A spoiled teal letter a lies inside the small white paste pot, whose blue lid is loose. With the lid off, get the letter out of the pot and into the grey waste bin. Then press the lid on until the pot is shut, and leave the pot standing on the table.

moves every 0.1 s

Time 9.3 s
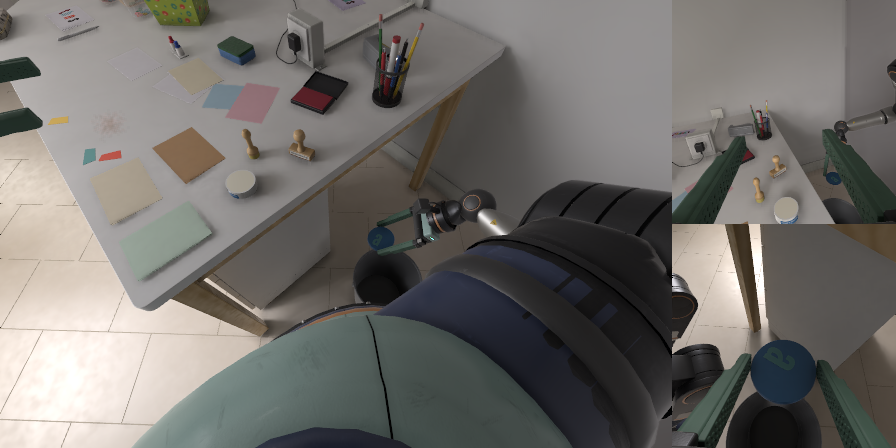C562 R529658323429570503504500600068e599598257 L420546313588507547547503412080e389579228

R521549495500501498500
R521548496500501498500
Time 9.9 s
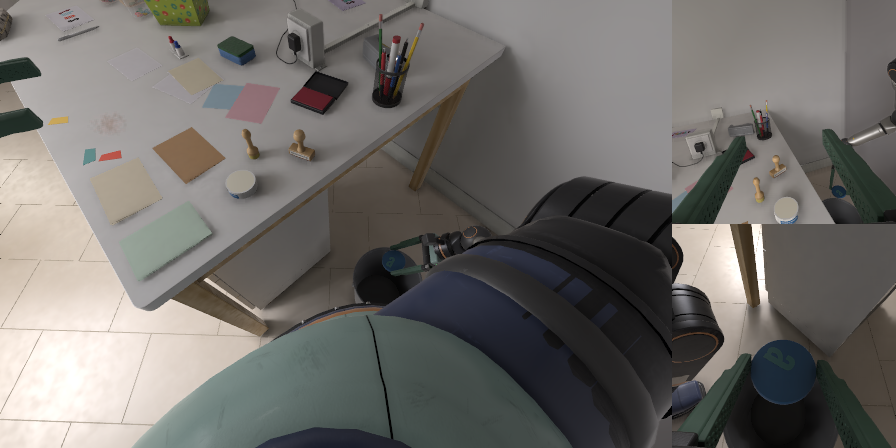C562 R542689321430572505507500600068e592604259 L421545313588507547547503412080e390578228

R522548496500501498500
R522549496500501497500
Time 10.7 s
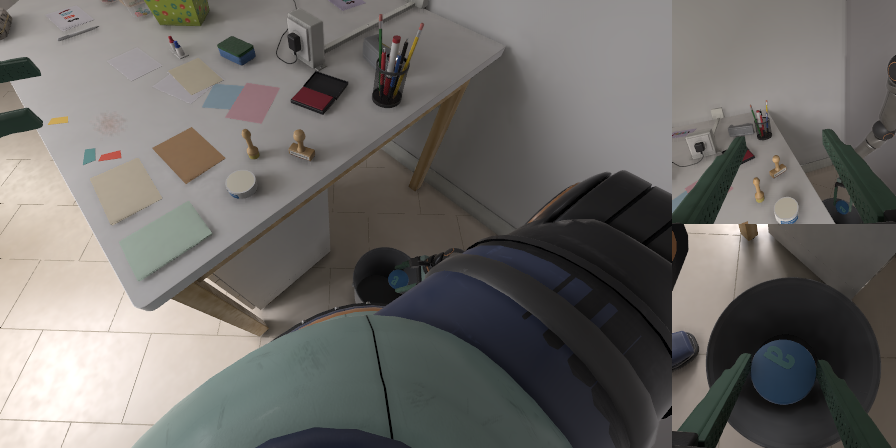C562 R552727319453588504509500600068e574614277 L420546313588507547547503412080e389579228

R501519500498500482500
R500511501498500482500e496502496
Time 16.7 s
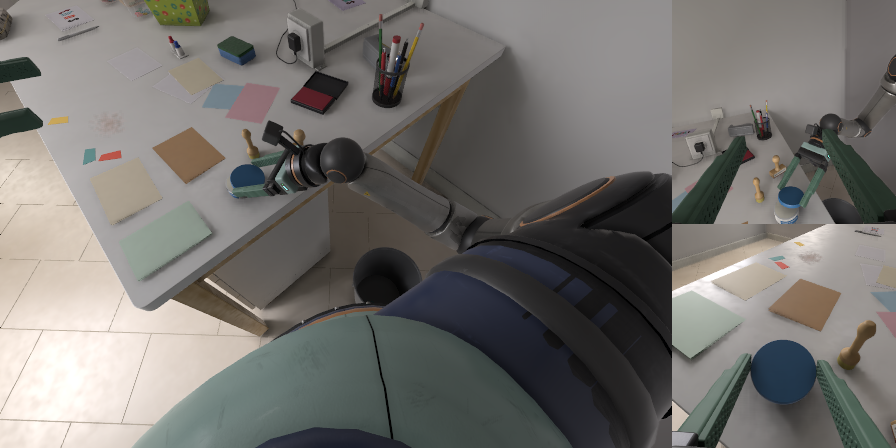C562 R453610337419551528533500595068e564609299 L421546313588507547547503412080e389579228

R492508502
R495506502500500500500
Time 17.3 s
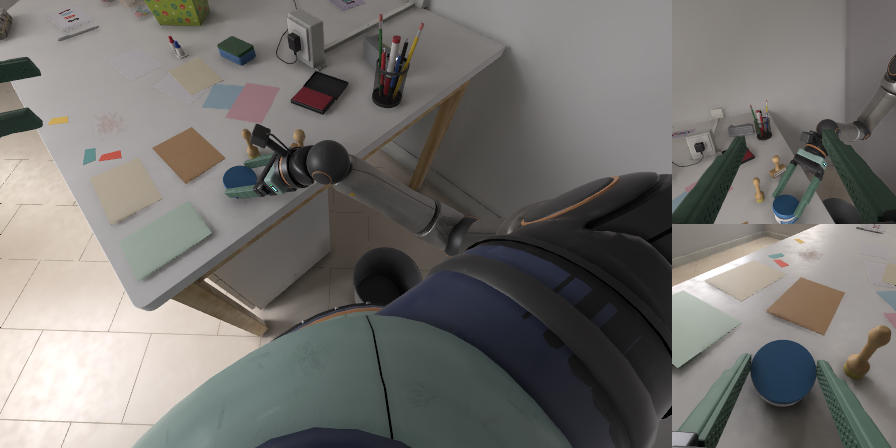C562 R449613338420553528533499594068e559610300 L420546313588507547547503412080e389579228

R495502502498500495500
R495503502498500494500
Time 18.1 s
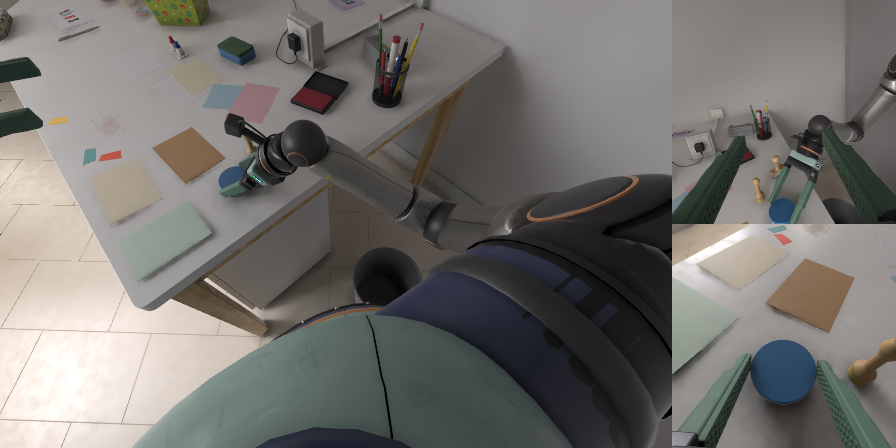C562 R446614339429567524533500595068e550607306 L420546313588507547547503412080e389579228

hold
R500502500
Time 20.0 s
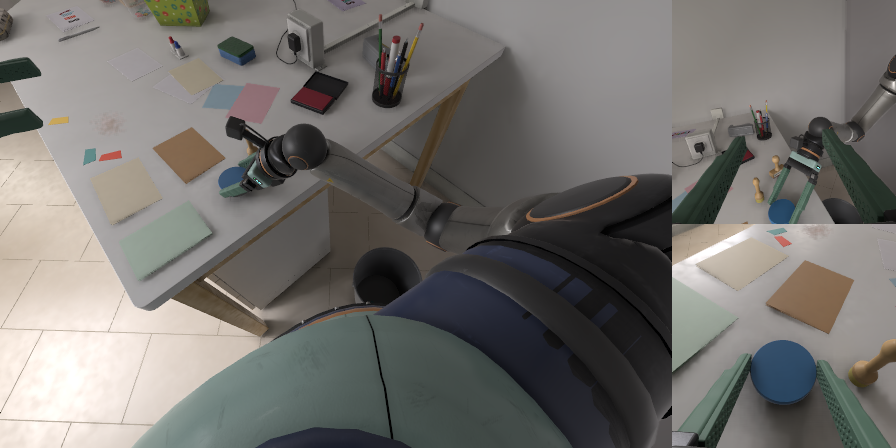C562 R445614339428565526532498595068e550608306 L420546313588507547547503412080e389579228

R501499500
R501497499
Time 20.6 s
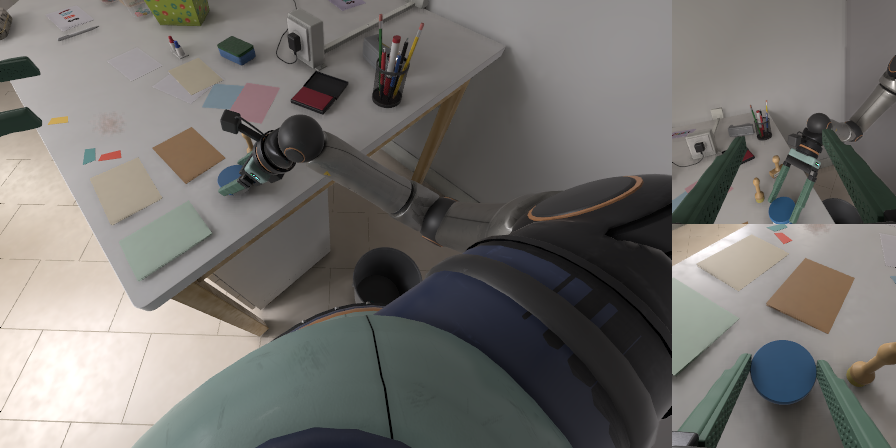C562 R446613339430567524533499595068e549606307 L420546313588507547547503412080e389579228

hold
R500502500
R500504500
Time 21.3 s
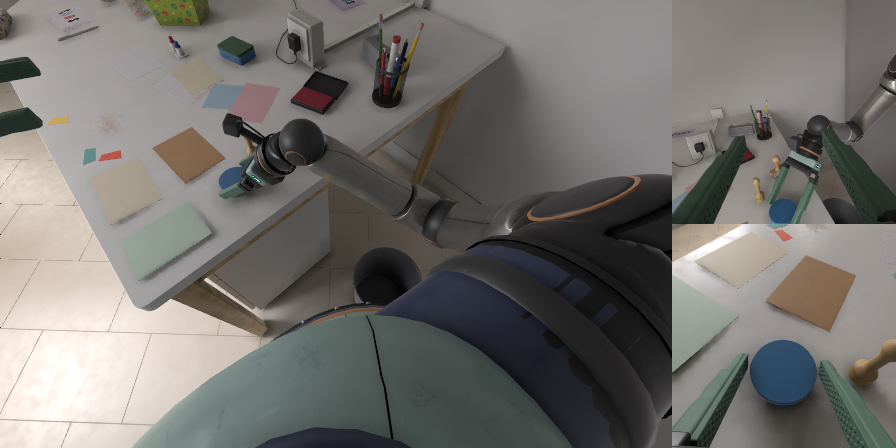C562 R446614339430567524533499595079e549607307 L420546313588507547547503412080e389579228

R500501500
hold
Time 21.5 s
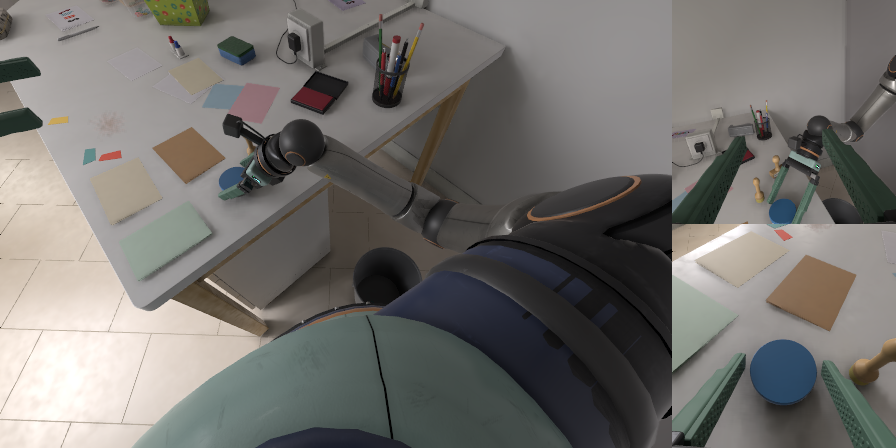C562 R446615339430567524533499595080e549607307 L420546313588507547547503412080e389579228

R502498499
R504496498
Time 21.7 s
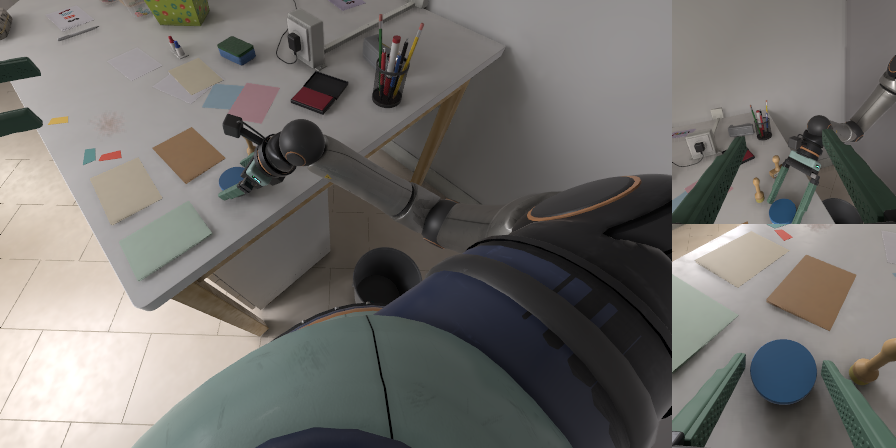C562 R446614339430567524533499595080e550607307 L420546313588507547547503412080e389579228

R507493498
R510489497
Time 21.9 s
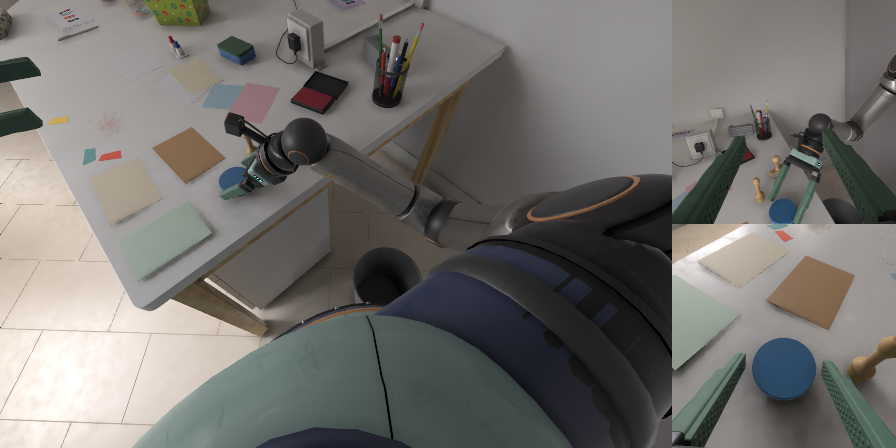C562 R447613338430567524533499595080e551607307 L420546313588507547547503412080e389579228

R514482496
R516475494
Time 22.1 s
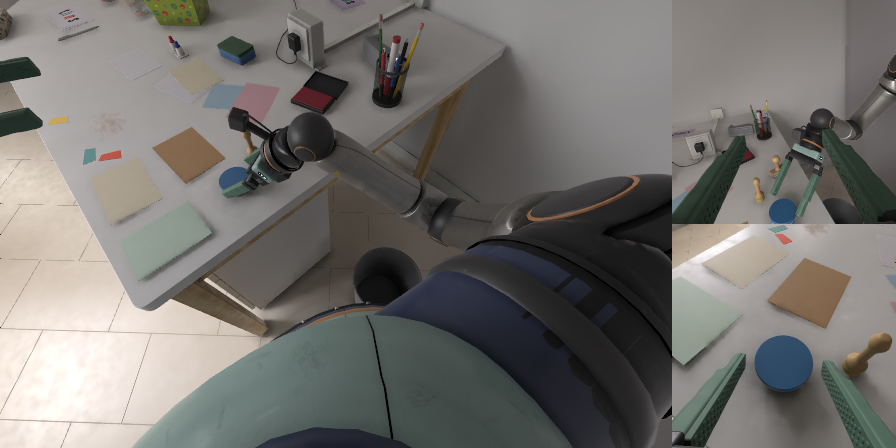C562 R450609337430567524533499595080e552606308 L420546313588507547547503412080e389579228

R517470494
R518469494
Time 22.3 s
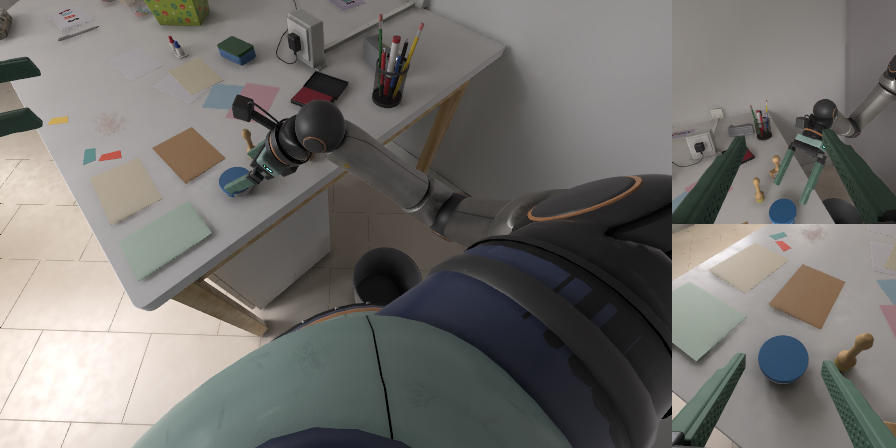C562 R454603336430567525533499595080e553605310 L420546313588507547547503412080e389579228

R515474495
R510482497
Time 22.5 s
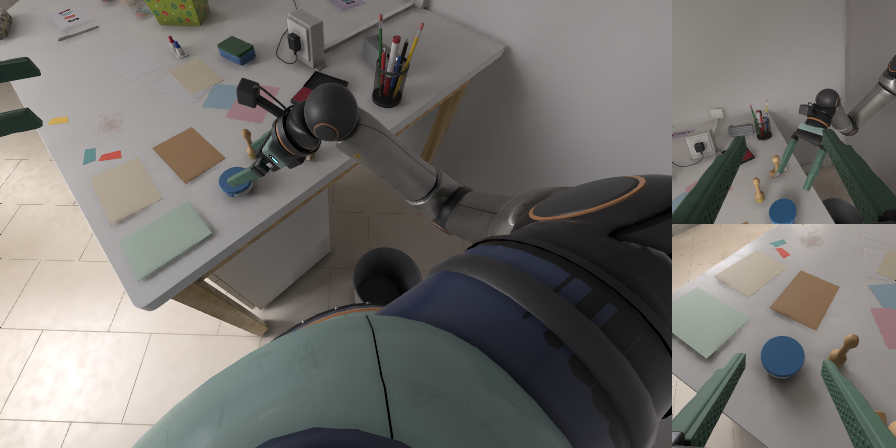C562 R458597335430567525533499594080e554603312 L420546313588507547547503412080e389579228

R505491499
hold
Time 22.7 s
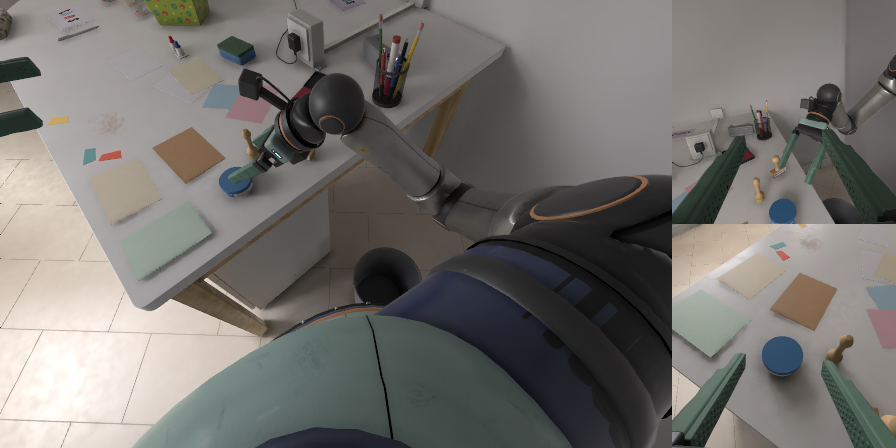C562 R459595335430567524533499595080e554602313 L420546313588507547547503412080e389579228

R500500500
hold
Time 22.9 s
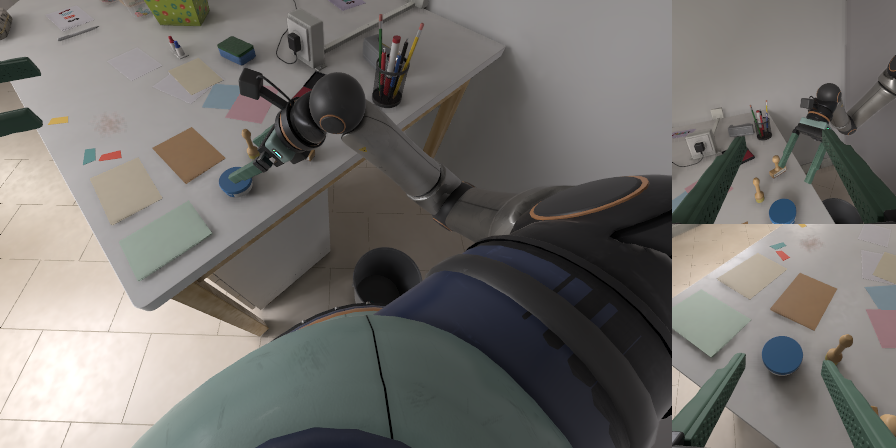C562 R459595335430567524533499595080e554602313 L420546313588507547547503412080e389579228

hold
hold
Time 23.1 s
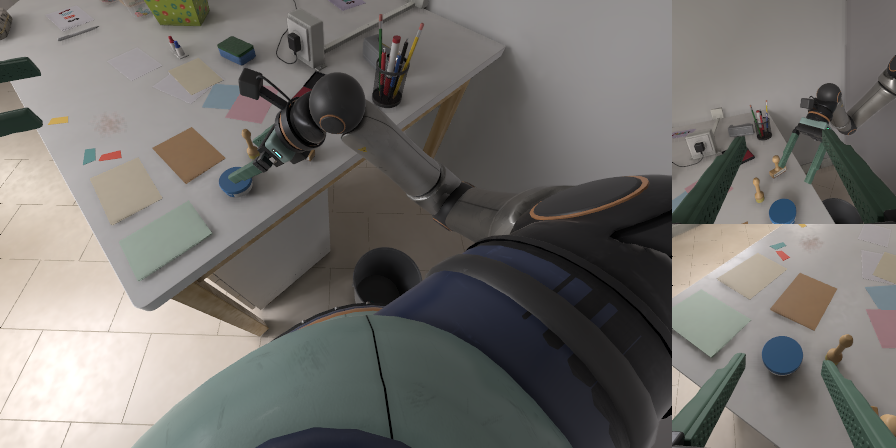C562 R459595334430567524533499595080e554602313 L420546313588507547547503412080e389579228

hold
hold
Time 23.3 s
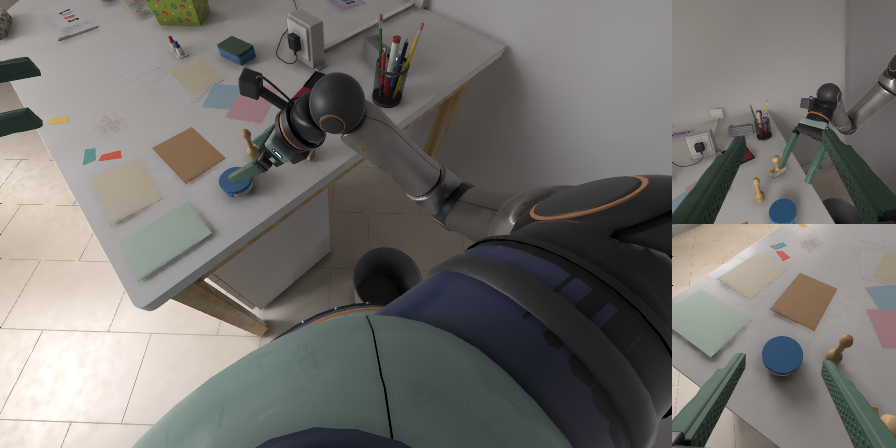C562 R459595335430567524533499595080e554602313 L420546313588507547547503412080e389579228

hold
hold
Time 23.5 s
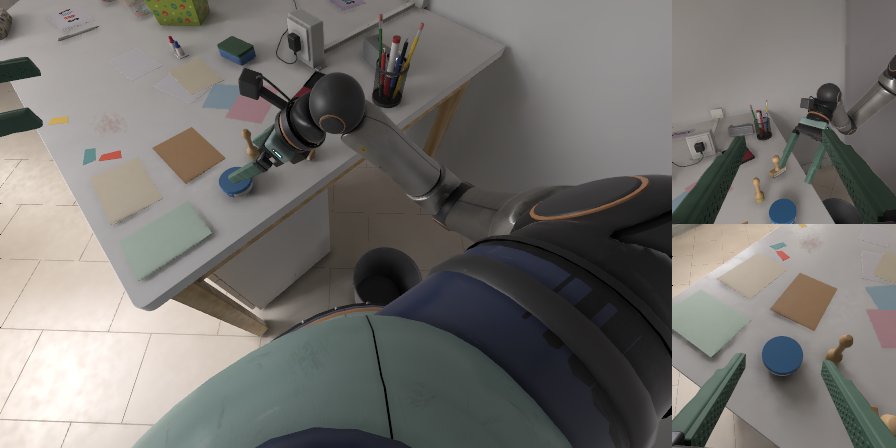C562 R459595335430567524533499595080e554602313 L420546313588507547547503412080e389579228

done
